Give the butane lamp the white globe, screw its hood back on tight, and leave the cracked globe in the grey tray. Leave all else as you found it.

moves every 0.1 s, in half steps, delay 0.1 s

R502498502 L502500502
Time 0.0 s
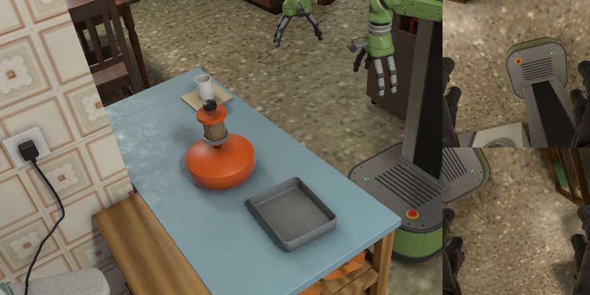C539 R534688624498600498401498490126t518426647i518574647m482574647r482426647e606645648 L580688546497600502475498597126t518574647i518426647m482426647r482574647e654646562

hold
R502500500e498512498 Le500498500
R502500500 L502498500
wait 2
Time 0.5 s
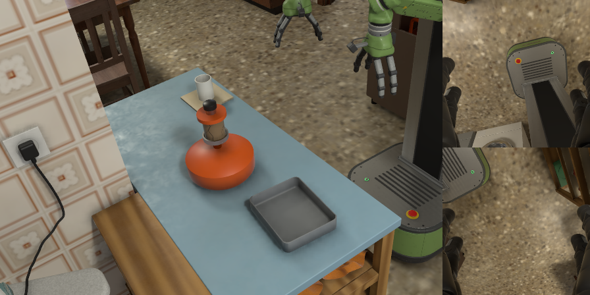C539 R534688624498600498401498490126t518426647i518574647m482574647r482426647e606647648 L580688546497600502475498597126t518574647i518426647m482426647r482574647e654646562

hold
B501501499
B506505495
B515512488
B526520479
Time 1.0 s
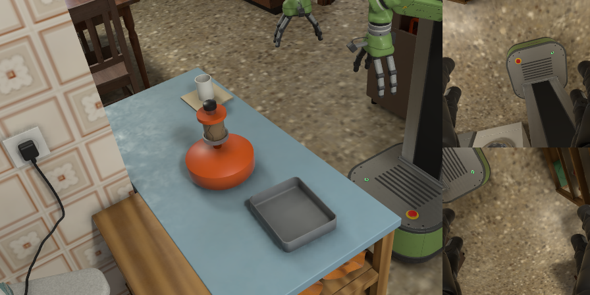C539 R534688624498600498400498491126t518426647i518574647m482574647r482426647e605647645 L579688546497600501475498597126t518574647i518426647m482426647r482574647e652646559

B536528471
B544534464
B550538460
B553540457
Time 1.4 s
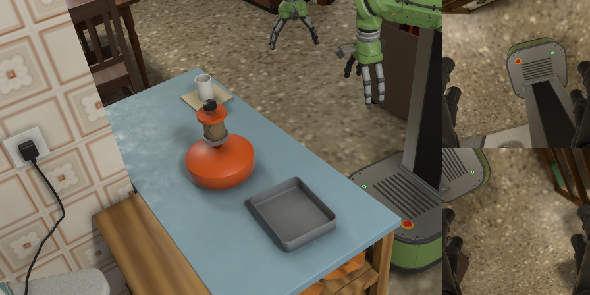C539 R527688616498600498400498499126t518426647i518574647m482574647r482426647e600647630 L565688534497600502484498599126t518574647i518426647m482426647r482574647e638646539

B553540457
B551538459
B547535462
B540530467
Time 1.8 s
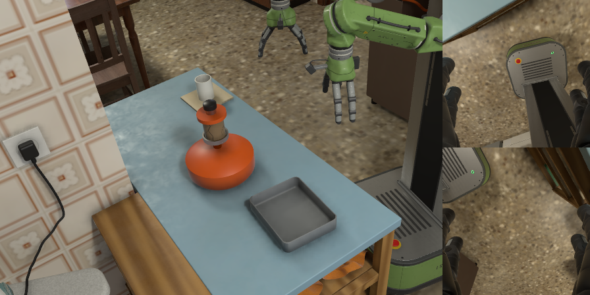C539 R517688605498600499401498511126t518426647i518574647m482574647r482426647e591647611 L545689519498600502496498600126t518574647i518426647m482426647r482574647e618646517

B530524475
B521516483
B510508492
hold
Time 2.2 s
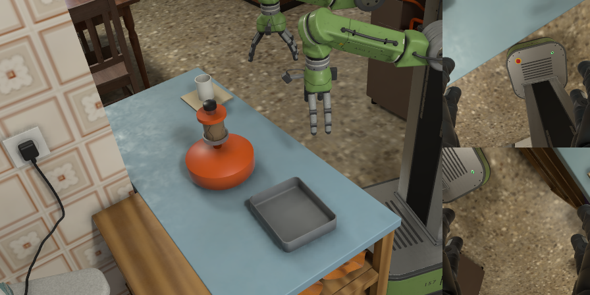C539 R510689600498600499402498518126t518426647i518574647m482574647r482426647e587647603 L532689512498600503503497600126t518574647i518426647m482426647r482574647e609646507

hold
hold
hold
hold
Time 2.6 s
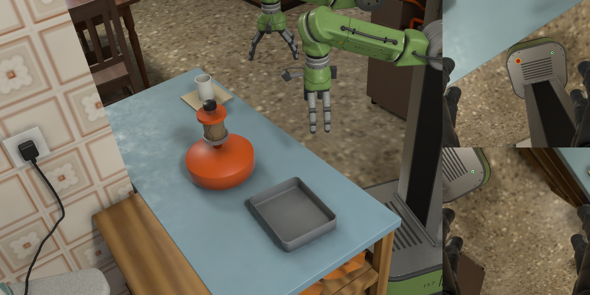C539 R512688602498600498402498518126t518426647i518574647m482574647r482426647e586647603 L534688514498600502503498600126t518574647i518426647m482426647r482574647e609646508

hold
hold
hold
hold
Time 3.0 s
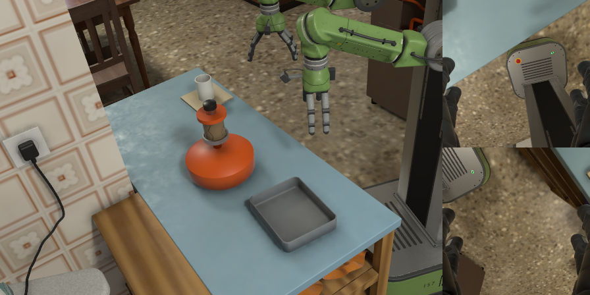C539 R510689601498600499402498518126t518426647i518574647m482574647r482426647e586647603 L533689513498600502503498600126t518574647i518426647m482426647r482574647e608646508

hold
R494500483494500501500t500504500i500496500m500496500r500504500 L485490497t500495500i500505500m500505500r500495500
R483500461486502503500t500510500i500490500m500490500r500510500 L462482494500498500500t500490500i500510500m500510500r500490500
R469502435477504505500t500512500i500489500m500489500r500511500 L436470490500496500500t500488500i500512500m500512500r500488500
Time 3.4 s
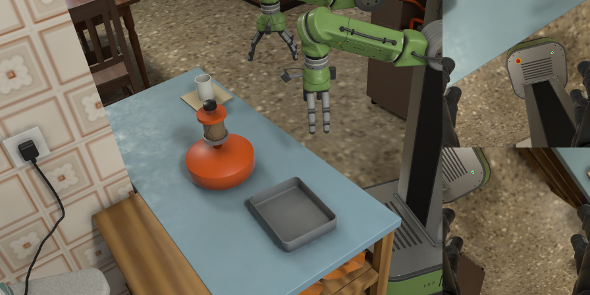C539 R510689599497600496402498518126t518429647i518571647m482571647r482429647e585647603 L531687513498600502502498600125t518571647i518429647m482429647r482571647e605645508

R459502419471504507500t500510500i500489500m500489500r500511500 L420460490500494498500t500490500i500510500m500510500r500490500
R456502407467504508500t500507500i500489500m500489500r500511500 L409454488t500494500i500504500m500504500r500496500
R455502403465504510500t500505500i500489500m500489500r500511500 L407452488498500500500t500501500
R457502403463504510500t500505500i500489500m500489500r500511500 L409452488498504502500t500496501i500515501m500515501r500485501
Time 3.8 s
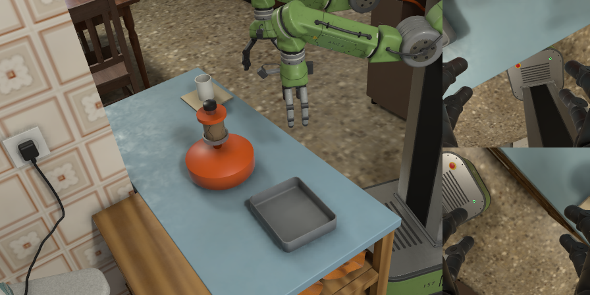C539 R501689581493597476402498522098t518442647i518556647m482556647r482444647e580648603 L514680511500600502500498600103t518559647i518440647m482440647r482560647e586638508

R458502405463504510500t500506500i500491500m500491500r500509500 L409450488498508502500t500503500i500501500m500501500r500499500
R458502405463504510500t500507500i500496500m500496500r500504500 L409450488498512500500t500499500i500502500m500502500r500498500
R455502403463504510500t500508500i500497500m500497500r500503500 L407452488498514500500t500500499i500494499m500494499r500506499
R455502403463504508500t500501500i500493500m500493500r500507500 L407452488498518502500i500497499m500497499r500503499
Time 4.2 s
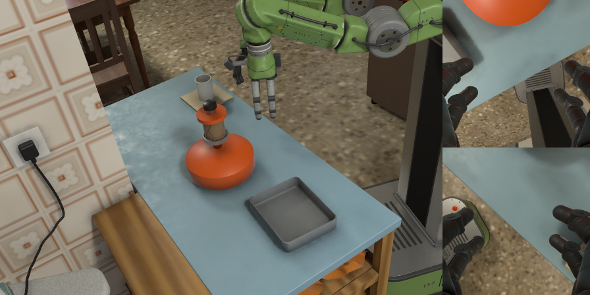C539 R492690561486588454403498525081t518450647i518547647m482547647r482453647e575650601 L495670508500600501506499600099t518559647i518445647m482445647r482555647e566628508

R455502403463506508500t500512499i500475496m500475496r500525496 L407452488498522502500
R457504403463506510500t500501500i500501500m500501500r500499500 L411452487500524502500
R457504403463506510500t500501500 L417456488498524502500
R460502406463504510500t500497500i500513501m500513501r500487501 L437466492499522504500
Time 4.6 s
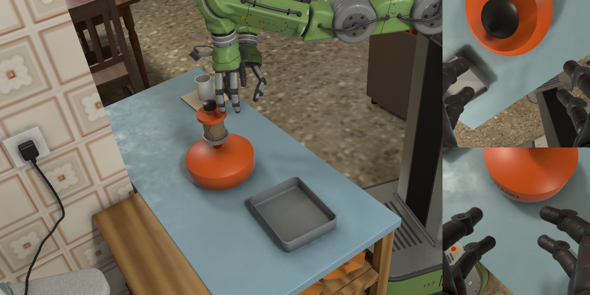C539 R482691541480573435404499529064t518456647i518537646m482537646r482463646e569652599 L475661506501600500521499598100t518558647i518442647m482442647r482558647e548615507

R462502412465504510500e484508491 L458476495501518504500e467434497
R470502433473504508500e476510485 L481488496
R482500455483504506500e481506488
R493500477491502504500e490506494
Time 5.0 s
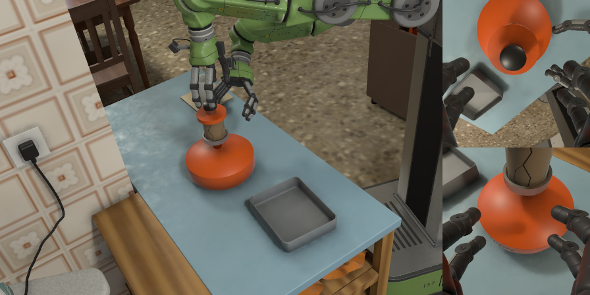C539 R474691524475557422405500531074t518455647i518545647m482545647r482455647e564654596 L467657505501600500530499595100t518558647i518442646m482442646r482558646e544606506

Re495500497
hold
hold
hold
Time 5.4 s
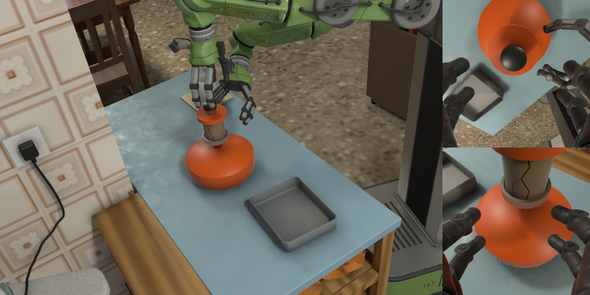C539 R473691522473555421405500532075t518455647i518545647m482545647r482455647e564654596 L467656505500600500530500595100t518558647i518442646m482442646r482558646e544607506

hold
R504498499 L504498499
R504496499
hold
hold
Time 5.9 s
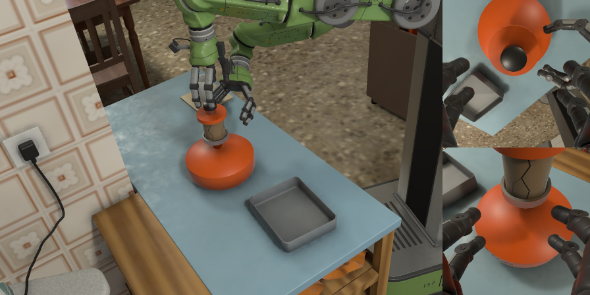C539 R473691522473555421405500532075t518455647i518545647m482545647r482455647e564654596 L467657505500600500530500595100t518558647i518442646m482442646r482558646e544607506

L504498501
hold
R495506495 L498510500t500493500i500506500m500506500r500494500
R485516487500502500500 L490528500498500500500t500488500i500512500m500512500r500488500
R478526483 L484548500i500513501m500513501r500487501
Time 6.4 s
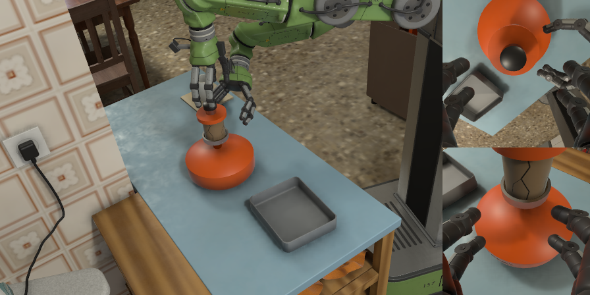C539 R472692522473554421405500532075t518455647i518545647m482545647r482455647e562653595 L467658505500600500530500595093t518554647i518445646m482445646r482555646e543608506

R480532484500502500500 L485562499t500503500i500501500m500501500r500499500
R487532489 L492564500500500500500t500503500i500502500m500502500r500498500
R497526495 L500554500t500501500
R502516500 L504536499t500496500
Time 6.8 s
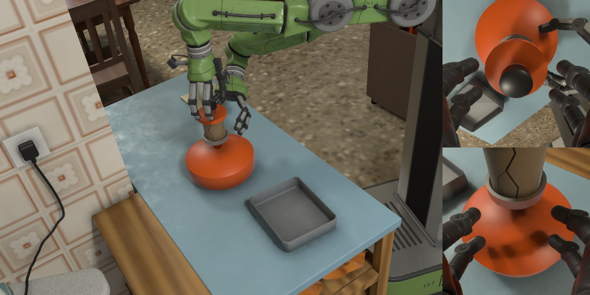C539 R468698519473554421405500533075t518455647i518545647m482545647r482455647e558653593 L464670505501600499530500595083t518552647i518452647m482452647r482548647e541612507

R504508501 Lt500491500i500512500m500512500r500488500
Rr500503500 L504502499t500479498i500529496m500529496r500471496
Lt500498500i500504500m500503500r500497500
Rm500499500r500504500 Lt500504500i500495500m500493500r500507500
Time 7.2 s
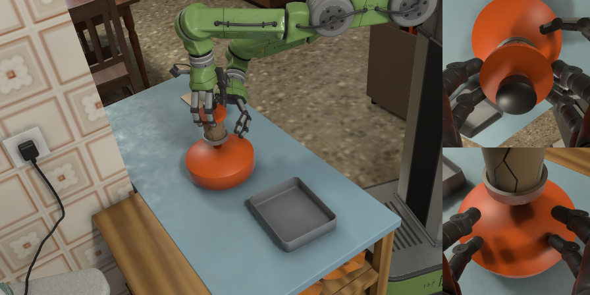C539 R468699519473554421406500533075t518455647i518545647m482546647r482452646e558653593 L464674505500600499530501595068t519542647i518459647m482460647r482540647e541614506

Lt500505500i500493500m500492500r500508500
Rm500499500r500505501 Lm500493500r500507500
Lt500494500i500499500m500507500r500493500
Rr500506501 L500500502500498500500t500488500i500499500m500511500r500489500
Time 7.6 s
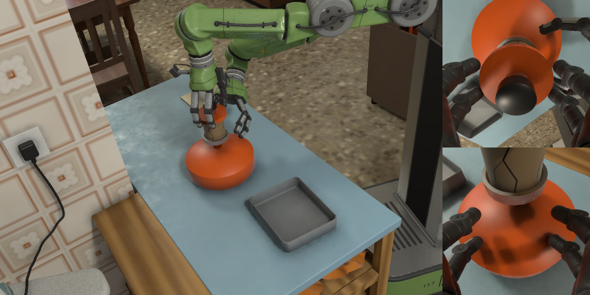C539 R468699519473554421406500533074t518455647i518545647m482546647r482452646e558653593 L464674505500600500530500595079t519547647i518452647m482452647r482548647e541614506

Rr500507500 L500500502502494500500t500488500m500511500r500489500
L500498500502492500500t500498500i500505500m500504500r500497500
Rm500498500r500507500 L500498498500480500500t500492499i500517499m500517498r500488498
Rr500507500 L500498498500464500500t500484497i500527496m500528494r500478495
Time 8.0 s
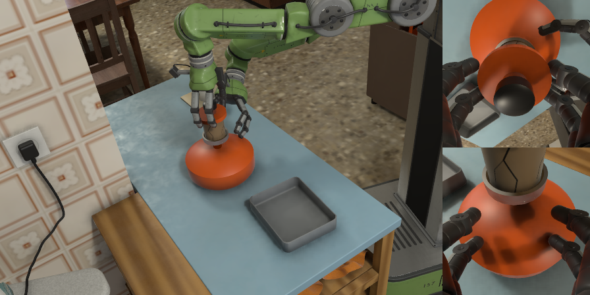C539 R468699519473554421406500533074t518455647i518545647m482546646r482452647e558653593 L464674505500600500526500597071t519541647i518455647m482457647r482540647e541614506

Rr500508500 L500498500500438500500t500480496i500526495m500530493r500475494
L500498500500408500500i500525496m500528494
Rm500497500 L500496500498388500500
Rr500509500 L500496500498380500500
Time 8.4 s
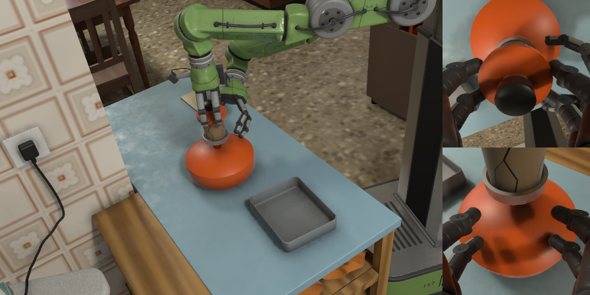C539 R468699519473554421406500533074t518455647i518545647m482546646r482452646e558653593 L464674505501600500477500597067t519540647i518457646m482459646r482539646e541616506

L500496498498380500500
Rr500510500 L502496498500382500500
L502496498500382500500
Rm500497501r500511500 L502496498500382500500
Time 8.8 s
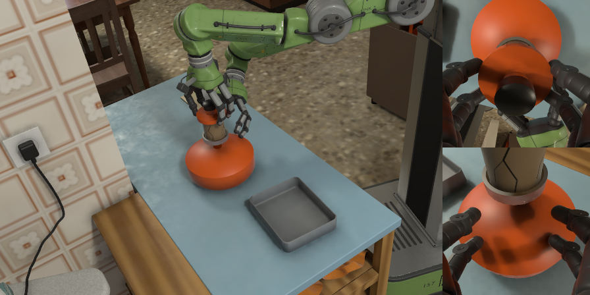C539 R468699519473554421406500533074t518455647i518545647m482546646r482452646e558653593 L464674505500600500412500547067t519541647i518457647m482459646r482539646e541619506

L503496497498382500500
Rr500512500 L503496497498382500500
Rm500497500 L504496499500382500500
Rr500513500 L504496499502382500500
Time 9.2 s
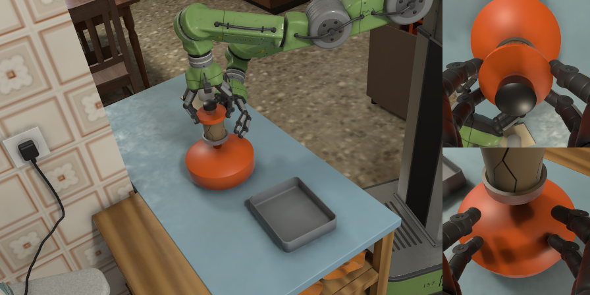C539 R468699519473554421406500533074t518455647i518545647m482546647r482452646e558653593 L463674505500600500406500466067t519541647i518458647m482459646r482539646e540622507

L506496499500382500500
Rr500514500 L506496499500382498500
L506496501500382498500
L506496501500382500500
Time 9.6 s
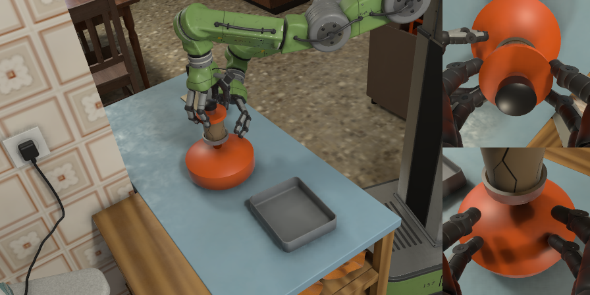C539 R468699519473554421406501533074t518455647i518545647m482546647r482452646e558653593 L463674505500600500463500407067t519541647i518458647m482459646r482539646e540623506

Rr500515500 L506496501500382500500
L507496503502382500500
Rm500496500r500515500 L505496503500382500500
Rr500516499 L505496503500384500500
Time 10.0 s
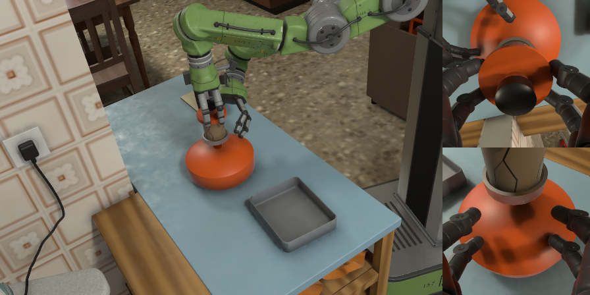C539 R468699519473555421405501533074t518455647i518545647m482546647r482453647e558653594 L463674505500600500544500410067t519541647i518458647m482459646r482539646e540624506

L505494503500384500500
L505494503502382500500
L503494503500382500500
Rm500495500 L503494503500382500500
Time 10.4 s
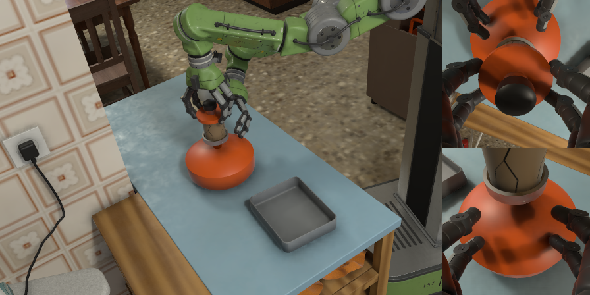C539 R468699519473555421405501533074t518455647i518545647m482547646r482453647e558653593 L464674505500600500596500473067t519541647i518458647m482459646r482539646e540625506

Rr500516499 L503494503500408500500
Rm500494500 L501494504500452500500
hold
Rr500516499
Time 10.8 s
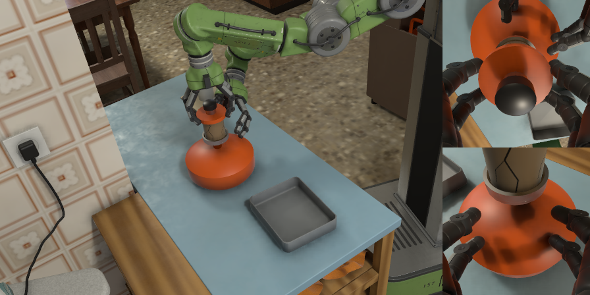C539 R469699519473555421405501533074t518455647i518545647m482547646r482454646e558653593 L464674505501600499597500525067t519541647i518458647m482459646r482539646e540626506

hold
L501496504t500490499i500513499m500514499r500487499
Rm500493501r500517500 L501500504502504502500t500499500i500500501m500500501r500499500
L501500504502508500500t500501500i500499500m500499500r500501500
Rr500517499 L501500504500510500500t500501500i500499500m500499500r500501500
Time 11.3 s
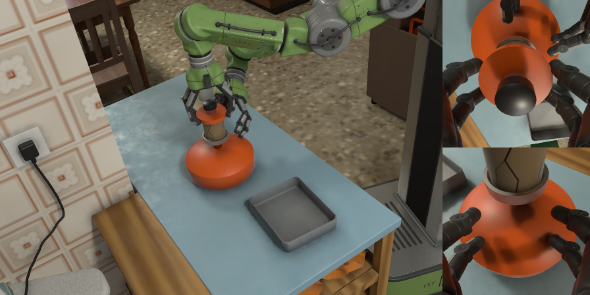C539 R469699519473555421406500533074t518455647i518545647m482546647r482455647e558653593 L464673505500600500597500523070t519542647i518456647m482457647r482541647e540626506

Rm500493500 L501502504500520500500t500502500i500499500m500499500r500502500
L500502502500538500500t500503500i500498500m500499500r500502500
L500500500500564500500t500503500m500497500r500503500
L502500500500592500500i500499500
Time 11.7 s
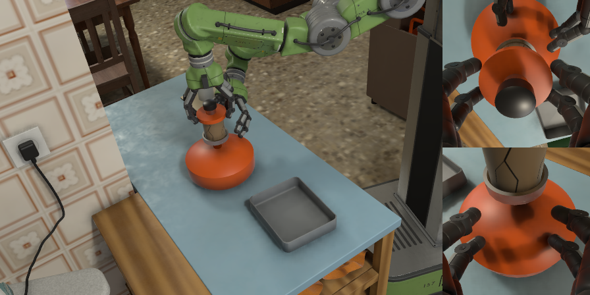C539 R469699519473554421406501533074t518455647i518545647m482545647r482454647e558653593 L464674505500600500600500497075t519545647i518454647m482455647r482544647e540625506

L502500500500610500500m500498500r500501500
L502500500500616500500t500501500r500501500
L500500500500618500500
Rm500494499 L502500500500618498500r500501500
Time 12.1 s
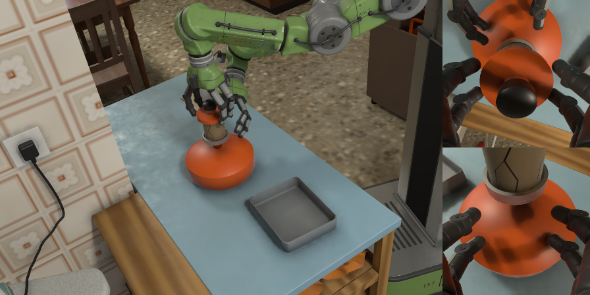C539 R469699519473554421406501533074t518455647i518545647m482545647r482454647e558653593 L464674505500600500567500426076t519546647i518454647m482454647r482545647e540625506

L502500500500618498500r500501500
L502498498500618500500
L502500498500618500500
L500500498500616500500
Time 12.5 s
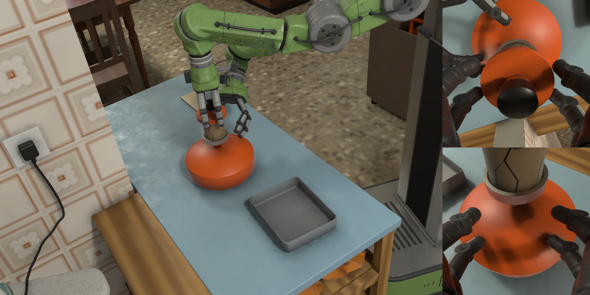C539 R469699519473554421405501533074t518455647i518545647m482544646r482455647e558653593 L464674505500600500490500400076t519546647i518454647m482454647r482546647e540623506

Rm500496500r500516498 L500500500500618500500
L500498500500618500500t499500500
L502498500500618500500
L502500500500618500500
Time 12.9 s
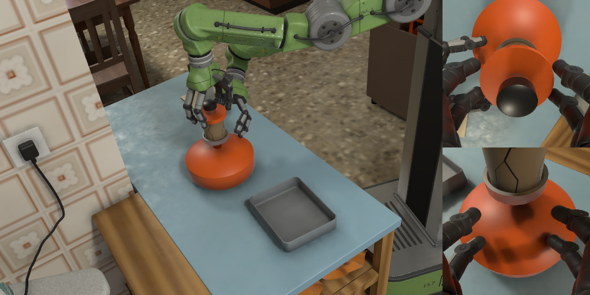C539 R469699519473554421406501533074t518455647i518545647m482544646r482455646e558653593 L464674505500600500420500441076t518546647i518454647m482454647r482546647e540622506

L502500500500618500500
Rm500497501 L502500500500616500500
Rr500515499 L502500500502616500500
L502500500500618500500
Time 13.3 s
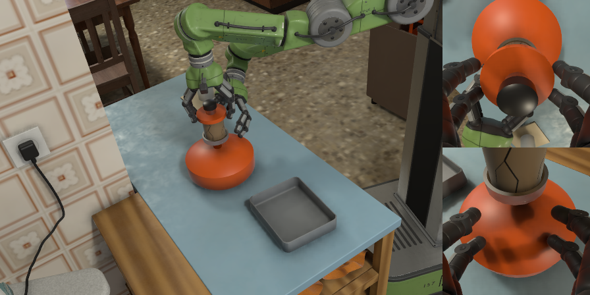C539 R469699519473554421406501533074t518455647i518545647m482544646r482455646e558653593 L464674505500600500402500520076t518546647i518454647m482454647r482546647e540620506

L500498498500618500500
L500500500500618500500
Rm500498501 L500500498500618500500
Rr500514500 L502500500500618500500
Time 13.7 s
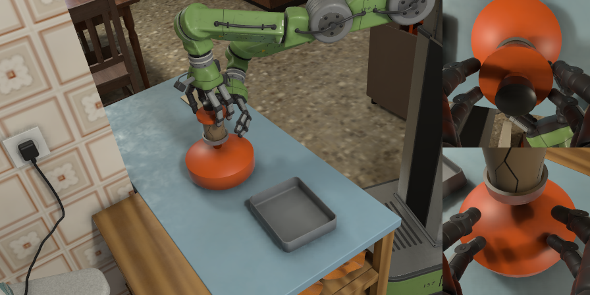C539 R469699519473554421406501533074t518455647i518545647m482544647r482455646e558653593 L464674505500600500449500586076t518546647i518454647m482454647r482546647e541617507

Rm500499500 L502500500502618500500
L502500500502616500500
Rr500512500 L499500496500592500500
Rr500511500 L500500498500548500500
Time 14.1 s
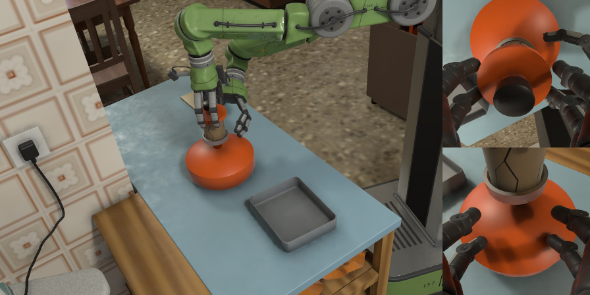C539 R469699519473555421405501533075t518455647i518545647m482544647r482457646e558653593 L464674505500600500525500597076t518546647i518454647m482454647r482546647e541614507

hold
Rm500500499r500510500
Rm500501500
Rr500509501
hold
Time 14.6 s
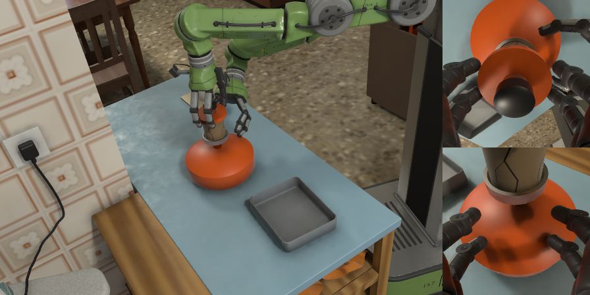C539 R469699519474555420405501532075t518455647i518545647m482545647r482457647e557653593 L464674505500600500530500595076t518546647i518454647m482454647r482546647e541613507

Rr500508501 L502500498
hold
Rr500507501
hold
Rr500506501
Rr500506500 Lt500497500i500502500m500502500r500497500
L502498498500496500500t500492500i500508500m500508500r500492500
Rr500505500 L501496496500490502500t500489500i500511500m500511500r500488500
L501496496500472502500t500494500i500507500m500507500r500494500
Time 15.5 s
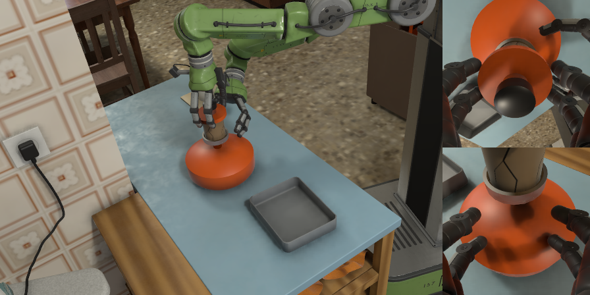C539 R468699519474555420405501532075t518455647i518545647m482545647r482456647e557653593 L464674505500600500529500596069t518542647i518457647m482457647r482541647e541614506

L502498498500450500500t500497499i500505499m500505499r500495499
Rr500504501 L500498498500420500500t500492498i500512498m500512498r500487498
L502498498500396500500t500488498i500517497m500516497r500482497
L502496498500384500500i500516498m500516498
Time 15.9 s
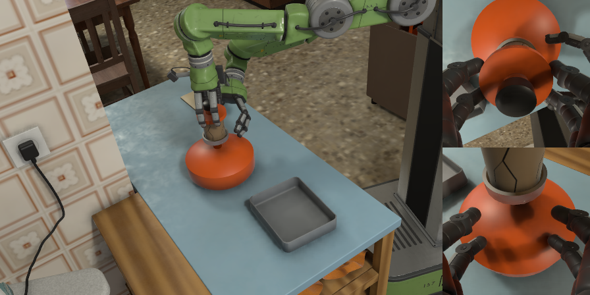C539 R468699519474554420405501532075t518455647i518545647m482545647r482456647e557653593 L464674505500600500486500599066t518541646i518459647m482459647r482541646e541616506

Rr500504501 L502496498500382500500
Rr500504501 L502496498500382500500
Rr500503501 L502496498500382500500
L502496498500382500500
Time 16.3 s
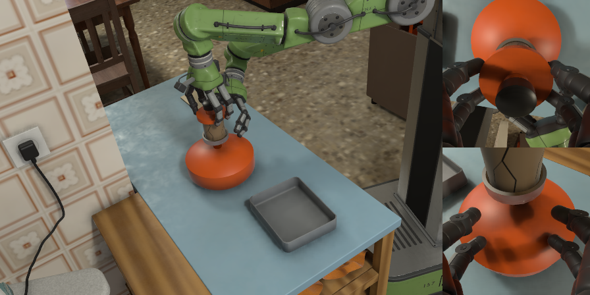C539 R468699519474554420405501532075t518455647i518545647m482545647r482456647e557653593 L464674505500600500417500556066t518541646i518459647m482459647r482540646e541619506

L502496498500382500500
L502496498500382500500
Rr500503500 L502496498500384500500
Rr500502500 L502496498500384500500
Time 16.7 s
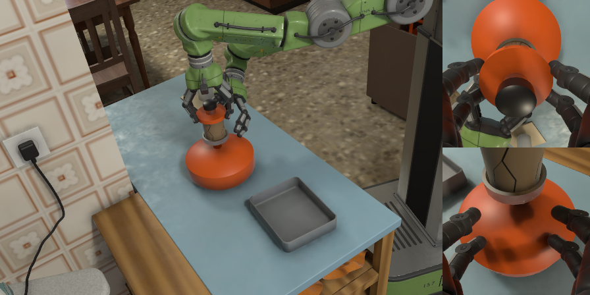C539 R468699519473554420405501532075t518455647i518545647m482545647r482456647e557653593 L464674505500600500403500475066t518541646i518459647m482459647r482540646e540621506

L502496498500382500500
L502494500500382500500
Rr500502501 L502494500500382500500
L502496500500382500500
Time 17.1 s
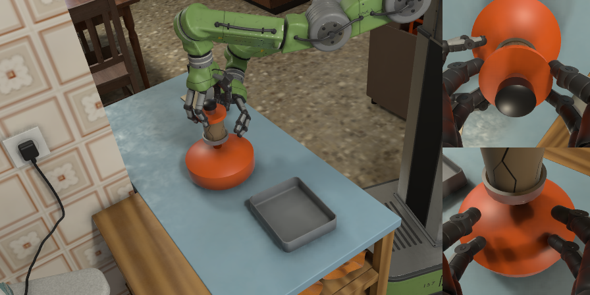C539 R468699519473554420405501532075t518455647i518545647m482545647r482455646e557653593 L464674505500600500453500412066t518540646i518459647m482459647r482540646e540623506

L502494500500382500500
Rr500501501 L502494500502384500500
L502494500502382500500
L502494500500382500500
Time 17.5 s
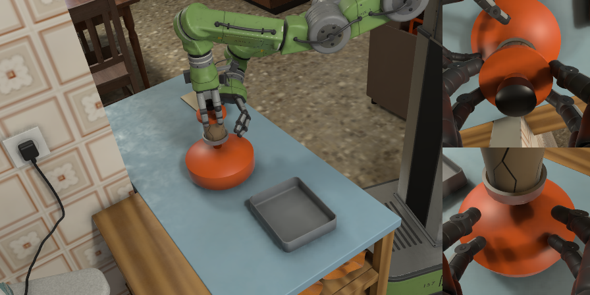C539 R468699519473555421405501532075t518455647i518545647m482545647r482455646e557653593 L464673505500600500534500406066t518541646i518459647m482459647r482540646e540624506

Rr500501502 L502494500500382500500
L502494500500382500500
Rr500500502 L502494500500382500500
Rr500500501 L502494500500382500500
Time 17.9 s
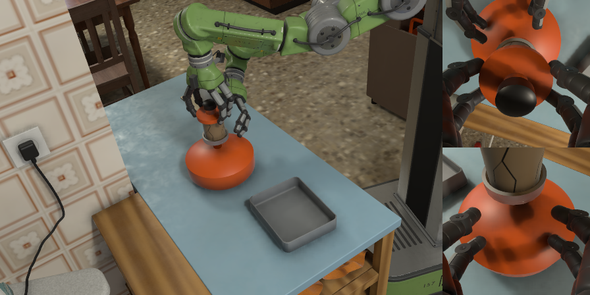C539 R468699519473555421405501532075t518455647i518545647m482545647r482455647e557653593 L464673505500600500593500463066t518541646i518459647m482459647r482540646e540625506

L502494500500390502500
L502494498500428502500
hold
Rr500499501 L500494498500496500500
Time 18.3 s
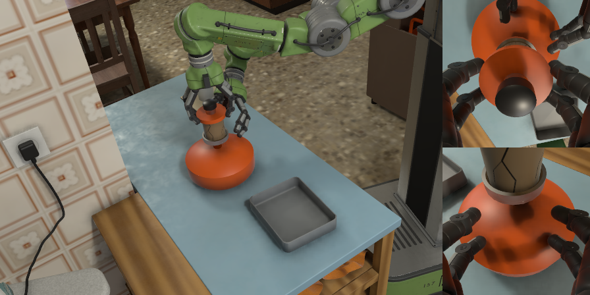C539 R468699519474555420405501532075t518455647i518545647m482545647r482455647e557653593 L464673505500600500597500524066t518541646i518459647m482459647r482540646e540626506

hold
hold
Rr500499500 L502498498500502500500t500492500i500512499m500512499r500487499
L502500498500504500500t500497500i500504500m500504500r500496500
